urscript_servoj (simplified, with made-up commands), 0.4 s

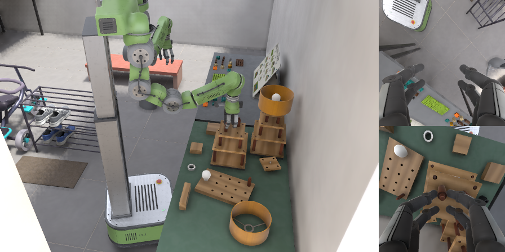R joints 4 -6 52 69 116 152 28, 501 -223 241, 0 0 -100, 10 100 0, 16, tips 18 -15 147, 18 17 147, -18 15 146, -18 -13 146. L joints 62 -17 66 68 111 159 -19, 266 541 265, 0 0 -100, -37 93 0, 69, tips 18 43 147, 18 -43 147, -18 -43 146, -18 43 147. Torso joints 792. Base. Camera 48 -1525 1228, 15 79 -59, 98 -18 1
right: servoj([0.0619, -0.1066, 0.9080, 1.1965, 2.0263, 2.6612, 0.4927])
right: rq_move(223)
right: set_thumb([0.018, -0.015, 0.147])
right: set_index([0.018, 0.017, 0.147])
right: set_middle([-0.018, 0.015, 0.146])
right: set_ring([-0.018, -0.013, 0.146])
left: servoj([1.0754, -0.2985, 1.1462, 1.1874, 1.9297, 2.7696, -0.3358])
left: rq_move(115)
left: set_thumb([0.018, 0.043, 0.147])
left: set_index([0.018, -0.043, 0.147])
left: set_middle([-0.018, -0.043, 0.146])
left: set_ring([-0.018, 0.043, 0.147])
set_torso([0.792])
set_base([0.000, 0.000, 0.0000])

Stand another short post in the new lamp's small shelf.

right: rq_move(214)
right: set_thumb([0.018, -0.018, 0.147])
right: set_index([0.018, 0.020, 0.147])
right: set_middle([-0.018, 0.018, 0.146])
right: set_ring([-0.018, -0.016, 0.146])
left: rq_move(114)
left: set_index([0.018, -0.043, 0.146])
left: set_ring([-0.018, 0.042, 0.146])
set_base([0.000, 0.000, 0.0004])
